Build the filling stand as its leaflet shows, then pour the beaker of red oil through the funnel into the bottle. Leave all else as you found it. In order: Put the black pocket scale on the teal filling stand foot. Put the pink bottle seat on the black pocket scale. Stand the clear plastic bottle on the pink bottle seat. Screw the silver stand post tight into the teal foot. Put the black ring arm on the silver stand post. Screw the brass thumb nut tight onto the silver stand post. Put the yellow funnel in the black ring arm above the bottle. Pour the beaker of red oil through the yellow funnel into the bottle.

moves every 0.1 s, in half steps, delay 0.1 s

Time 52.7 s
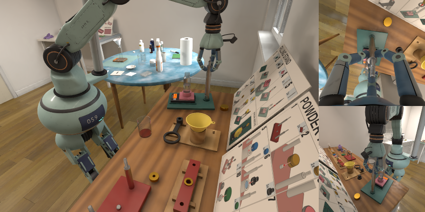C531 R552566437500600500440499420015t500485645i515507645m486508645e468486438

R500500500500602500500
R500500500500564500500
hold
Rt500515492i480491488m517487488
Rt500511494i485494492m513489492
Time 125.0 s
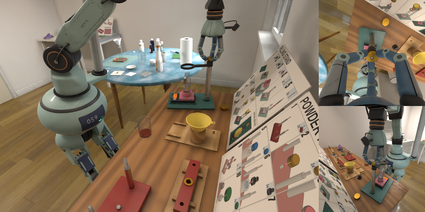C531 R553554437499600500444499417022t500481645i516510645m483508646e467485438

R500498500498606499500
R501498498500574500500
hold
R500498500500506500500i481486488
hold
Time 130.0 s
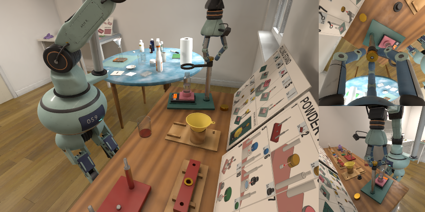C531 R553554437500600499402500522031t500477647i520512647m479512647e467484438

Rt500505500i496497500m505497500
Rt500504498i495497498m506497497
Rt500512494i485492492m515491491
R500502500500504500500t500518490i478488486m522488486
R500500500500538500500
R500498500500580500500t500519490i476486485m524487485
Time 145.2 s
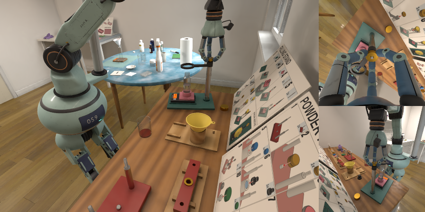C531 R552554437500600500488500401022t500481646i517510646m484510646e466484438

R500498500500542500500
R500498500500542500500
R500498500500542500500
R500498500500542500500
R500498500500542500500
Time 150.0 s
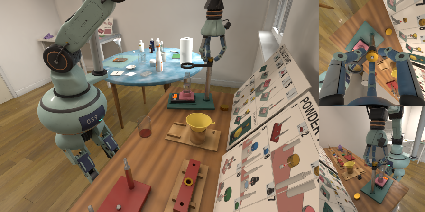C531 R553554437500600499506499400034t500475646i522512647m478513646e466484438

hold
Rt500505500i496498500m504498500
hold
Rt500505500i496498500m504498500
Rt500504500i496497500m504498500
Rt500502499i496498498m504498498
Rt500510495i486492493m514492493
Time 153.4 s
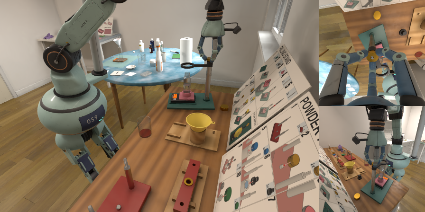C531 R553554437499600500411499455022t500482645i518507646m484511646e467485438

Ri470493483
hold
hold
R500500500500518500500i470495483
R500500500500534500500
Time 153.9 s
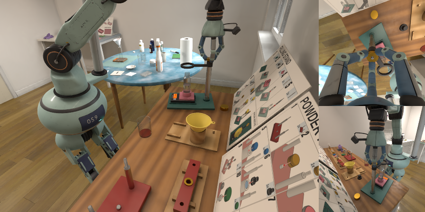C531 R553554437499600500406499466022t500482645i519506646m484510646e467485438

R500500500500526500500i469496483m521481484
Rt501517491i468498483m520479484
hold
Rt501517491i468500483m520478484
Rt501513494i474497487m517486489
Rt500504498i491499497m506494497
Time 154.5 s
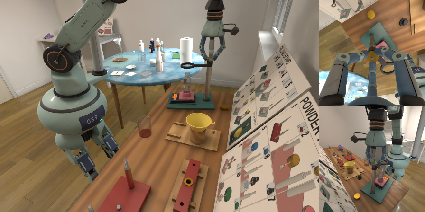C531 R553554437499600500402499479022t500483645i519505645m484512646e467485438

Rt500499500i501500500m499500500
Rt500497500i503502500m497501500
Rt500497500
hold
hold
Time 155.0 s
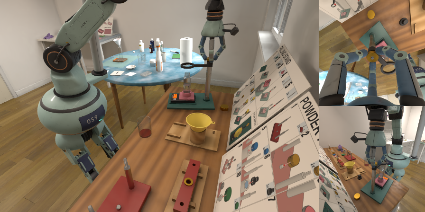C531 R553554437499600500402499480029t500479645i522506645m481513646e467485438

R500498500
hold
Ri500501500m499500500
R500496500t500498501i500503501m498500501
R500472500t500497501i500504501
R497450493501498498500i500504501m498500501
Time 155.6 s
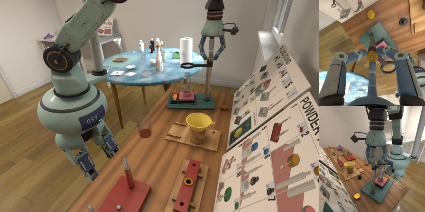C531 R553554437499600500402499480030t500478645i522508646m481513646e467485438

R480466460499488490500i500503500
R463498422500476481500t500499500i500502500
R453516404500470477500
R452524401501470475500
R454528405498470476500
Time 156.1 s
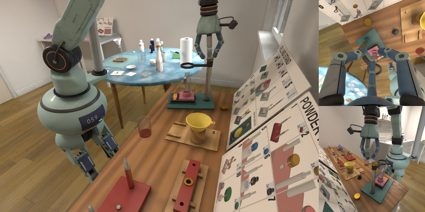C531 R546549423511599501407511465034t500475646i522512646m479513647e455473432

R456532403498470476500t500499501
R456532403498470476500
R457532404500472477500
R459532410500472477500
R460532415499474478500
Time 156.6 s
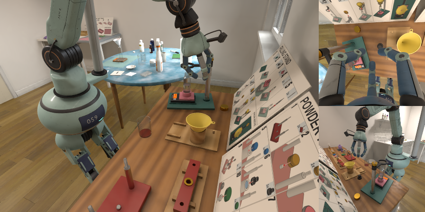C531 R535558397532594507425530441034t500474647i522512646m479513647e440465422

R462532419498474480500
R463534417499474478500
R462534416499474478500
R460536415499472478500
R463536417499472478500
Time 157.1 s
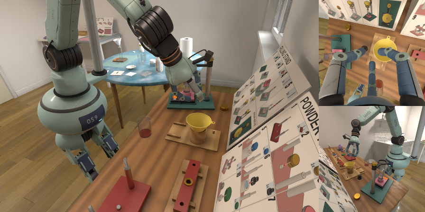C531 R525567375548586517449543426034t500474647i522512646m479513647e437467410

R466536424498476480500
R472534439499480483500
R481526458500484488500
R489516479
R497506493499498497500
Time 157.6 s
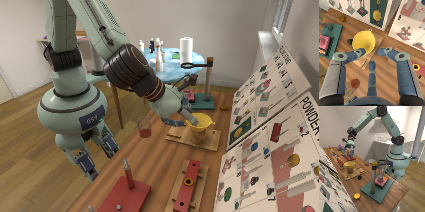C531 R517575357557577528473550418034t500474647i522512646m479513647e438476395

hold
hold
R515516509499500502500
R528534515
R532540517
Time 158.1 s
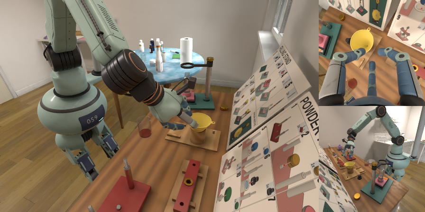C531 R518577357557577528474550417034t500474647i522512646m479513647e439477394

R525534513500498500500
R522532511
R520530510
R512520507
R503506502
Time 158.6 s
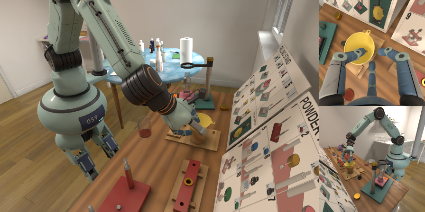C531 R525587360557577529475550417034t500474647i522512646m479513647e445483392

R500500500
hold
Rt500506500i496498501m504496500
hold
Rt500506500i495498500m505497500
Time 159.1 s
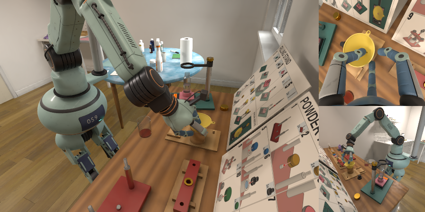C531 R525587361557577529475550417030t500477647i520511647m480512647e445484392

Rt500506500i494497500m505497500
Rt500506500i494497500m505497500
Rt500506500i495497500m505497500
Rt500506499i494497499m505497499
Rt500506499i494497499m505497499
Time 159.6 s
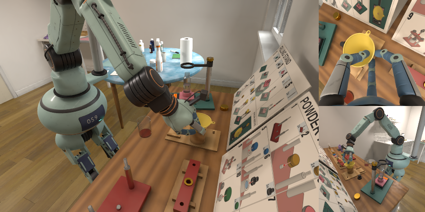C531 R525587361557577529475550417013t500486647i513508647m487507647e445484392

Rt500505500i495497500m505497500
Rt500504500i496497500m504498500
R500496500t500501500i499499500m501500500
R500480500t500508495i490494493m510494493
R500462500t500515490i481488485m519488485
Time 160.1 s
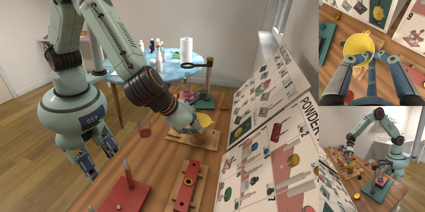C531 R525587361557577529475550417004t500491647i508505647m491506647e445483392

R500454500t500521487i476485480m525484480
R500452500i478486482m523485481
R501450505500502500500t500519488i479486483m522485482
R501446517501506498500
R498446546500518496500
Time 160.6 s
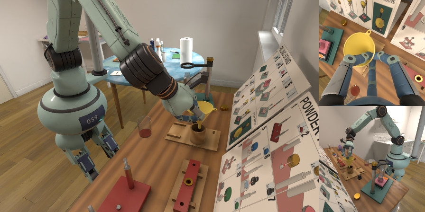C531 R525574362557577528474550417000t500493646i505504645m494505645e441478396

R494446576501528494500
R492448591501532494500
R493450589500534493500
R495454586500536493500
R495454586501536494500
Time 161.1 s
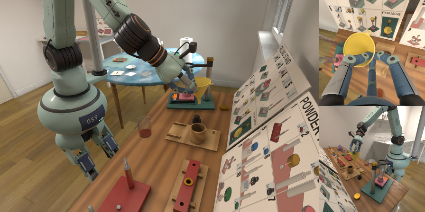C531 R524559382568573510455552427000t500493646i505504645m494505645e430462415

R495454581501534494500
R499456576500532493500m521484482
R497468559500526496500
R498476543501520498500
R501480533499516497500
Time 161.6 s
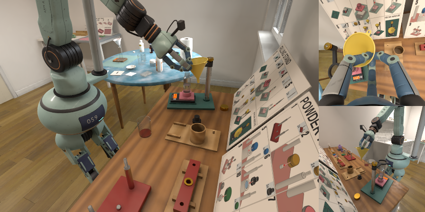C531 R523549401572569490439555443000t500493646i505504645m494504645e415453431

R503480534500514496500i480486483
R501478545501518498500
R499474564500528500500e478494513
R500468574502534501500
R489484584504536505500t500519487i481485484m520483482
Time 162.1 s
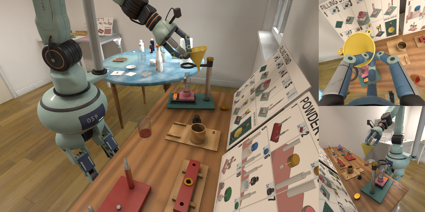C531 R524542413569568475429556457000t500493646i505504645m494504645e409450435

R490474583504536505500
R494488580507534509500
R495496579507532511500
R492502579509532512500
R492516563507526511500
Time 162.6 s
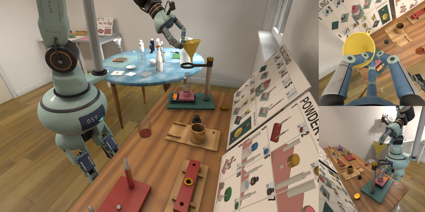C531 R520538435553574458416552485000t500492645i505504645m494504645e412452438

R497536533
R499544509501504503500
R498538499
R501524498
R500510500
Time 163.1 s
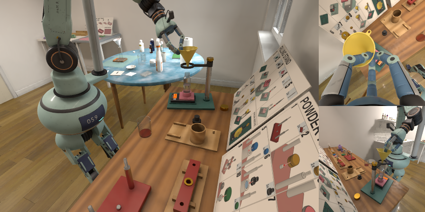C531 R519547441546577455413549494000t500492645i505504645m494504645e421454442

R500502500
hold
hold
R502512501i482485485m520483482
R502524501
R501528498
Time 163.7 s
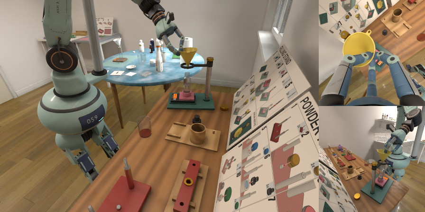C531 R519548441546577455413549494000t500492645i505504645m494504645e422454442

R501524498
R499520497
R498520499
R498514499t500520487
Rm519482483
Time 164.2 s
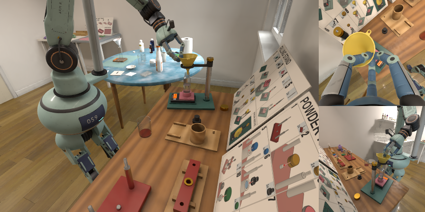C531 R519555441546577455413549494000t500492645i505504645m494504645e426455443

hold
hold
Rt500511494i491492493m510491492
Rt500501500i499500500m501500500
Rt500498500i502501500m498501500
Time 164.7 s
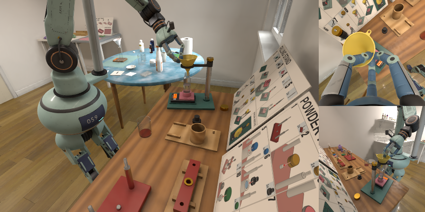C531 R519555441546577455413549494000t500492645i505504645m494504645e426455443

Rt500496500i503502500m497502500
Rt500489500i510505500m491505500
Rt500475499i524513500m478512500
Rt500469500i530516501m471516501
Rt500469500i530517501m471516501
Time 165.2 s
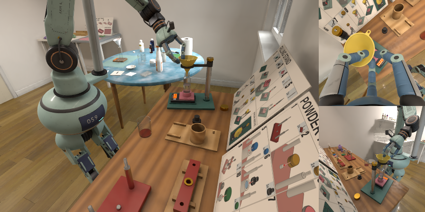C531 R519555441546577455413549494023t500479646i515510645m484510646e426455443

hold
hold
Ri504502500
Rm498501500
hold
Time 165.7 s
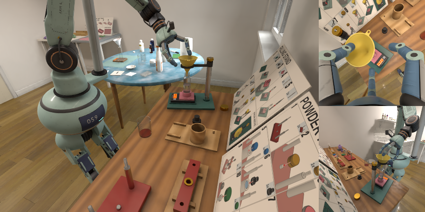C531 R519555441546577455413549494088t500448646i545526647m455526647e426455443

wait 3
R494486506
R484464516
R475452511498500503500
R469450493494498510500
R465470465488496521500
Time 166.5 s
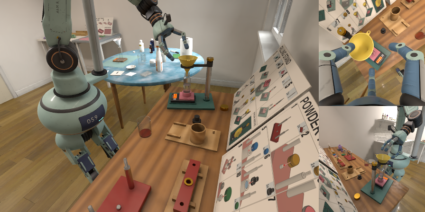C531 R515547443545577454412547493088t500448646i545526647m455526647e421454442

R458506438482496529500
R455534424479494532500
R454548421478494533500
R453554423478494533500
R455556424478494533500
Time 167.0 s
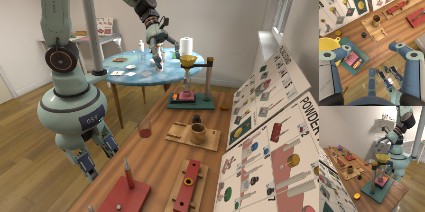C531 R503553424527578443404520482088t500448646i545526647m455526647e418453440

R457558425478494533500
R455560427478494533500
R456562429478494533500
R456564429478494533500
R460562434479494532500
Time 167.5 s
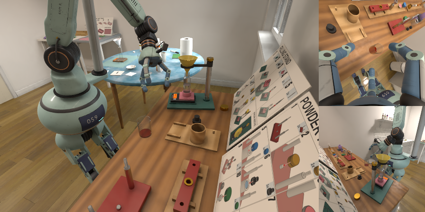C531 R490569404507570429404485476088t500448646i545526647m455526647e430457439

R464560439481494528500
R471552452484496523500
R477544465486496520500
R487530478490498513500
R495512492
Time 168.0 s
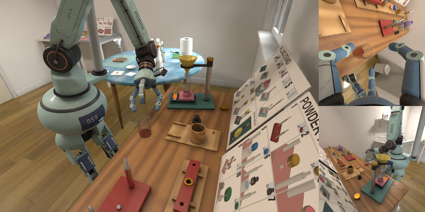C531 R482582390496558419412460476088t500448646i545526647m455526647e447466436

R498502499
hold
hold
R499518490
R495534481
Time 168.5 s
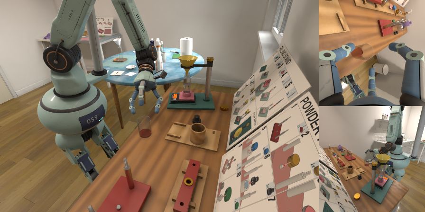C531 R481583389495557418412459476088t500448646i545526647m455526647e449468436

R497538477500498500500
R498532480
R499530483
R499530486
R498528485
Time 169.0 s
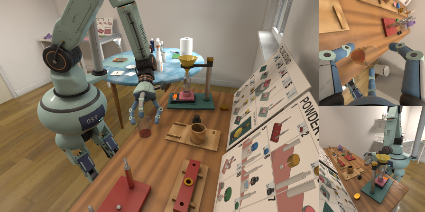C531 R481593384496557418412459476088t500448646i545526647m455526647e456474433

R498526485
R501516491
hold
R500500500
hold
Rt500511501m509495500
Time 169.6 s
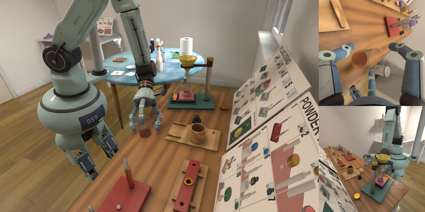C531 R481597381496557418412459476088t500448646i545526647m455526647e460478431

Rt500515501m511494500
Rt500515500m511494500
Rt500509500m510495500
hold
Rt500503500m506496500
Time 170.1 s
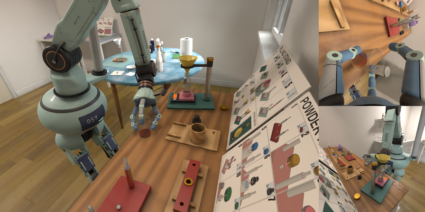C531 R481597381496557418412459476068t500464647i545526647m467520647e460478431

Rt500505499m508494499
Rt500507498m509492497
Rt500509497m510490496
Rt500510497m509489496
Rt500511496m508487496
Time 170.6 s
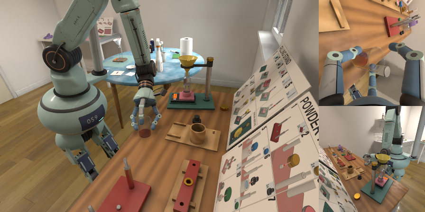C531 R481597381496557418412459476065t500465647i545526647m471519647e460478431

Rt500512497m507486496
hold
R500496500
R500478500
R501456503
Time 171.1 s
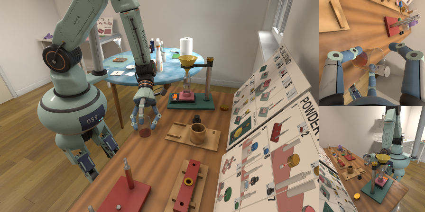C531 R481597381496557418412459476066t500466646i545526647m469519647e460478431

R507430511502496497500
R517410522505492491500
R529406534506490490500
R538410542506490490500
R546418548505490491500
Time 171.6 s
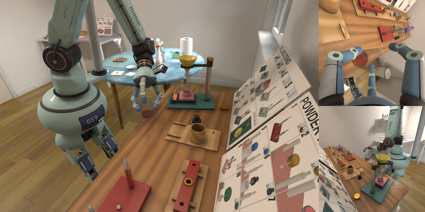C531 R485576387504560420412465469066t500466646i545526647m468519647e442464434

R548422552503490490500
R549428555504490489500
R551430559506490490500
R551434559505490491500
R554436561506490490500
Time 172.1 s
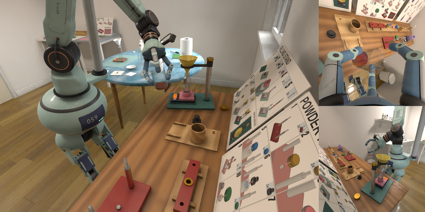C531 R499555402518563425412475459066t500466646i545526647m468519647e427456438

R558438563506490490500
R559440566504490489500
R559444566504490489500
R560448567506488490500
R560452567506488490500
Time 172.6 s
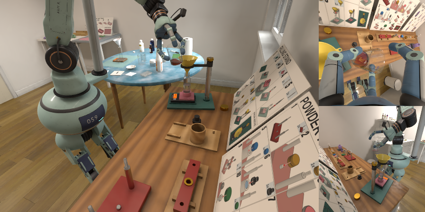C531 R515539420531565430415486450066t500466646i545526647m468519647e424455441

R561458569504490489500
R565466574504490489500
R563476573505488491500
R560494567505490491500
R550514556503492490500
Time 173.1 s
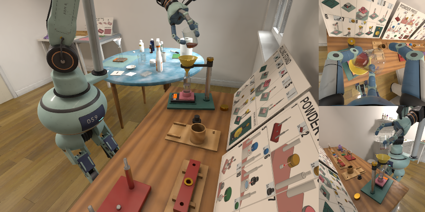C531 R533530440543565437419496441066t500466646i545526647m468519647e431457447

R532530536502492492500
R515538518503494495500
R504526505502496497500
hold
hold
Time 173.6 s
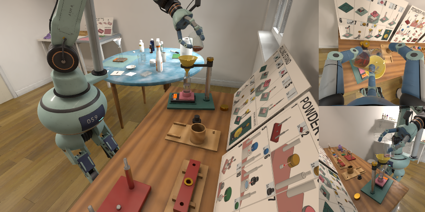C531 R539536447549564440422501437066t500466646i545526647m468519647e437461451

hold
hold
hold
hold
hold
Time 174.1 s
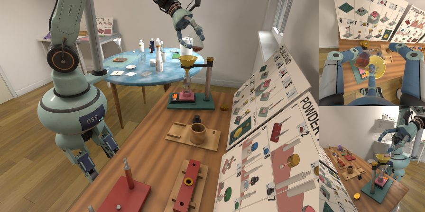C531 R539536447549564441422501437066t500466646i545526647m468519647e437461451

hold
hold
R501508498509502489500
R504516498518504478500
R503516495520504475500
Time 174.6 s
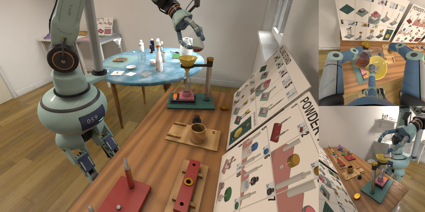C531 R539538447552564443422508438066t500466646i545526647m468519647e436460450

R502512497519504476500
R502508497520506475500
R500504496520508475500
R499500495519506476500
R499500495517506475500
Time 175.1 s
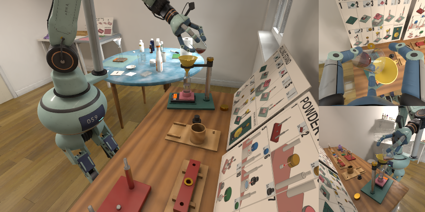C531 R540540446564560451424537447066t500466646i545526647m468519647e433458447

R498502496517508475500
R499502497517508475500
R498502496515506474500
R498504496514506476500
R498504496512506479500
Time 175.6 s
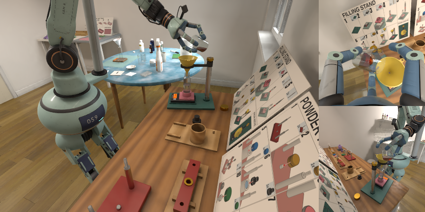C531 R540540445574551456433562459066t500466646i545526647m468519647e430457445

R498506496510504483500
R498506496509504485500
R498506496509506485500
R498504496508504484500
R497506498508504484500
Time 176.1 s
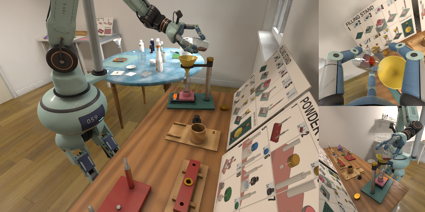C531 R540541444579543457442576469066t500466646i545526647m468519647e430457445

R498506496510504483500
R498506496509504485500
R498506496508506484500
R497506498508504484500
R497506498508504484500
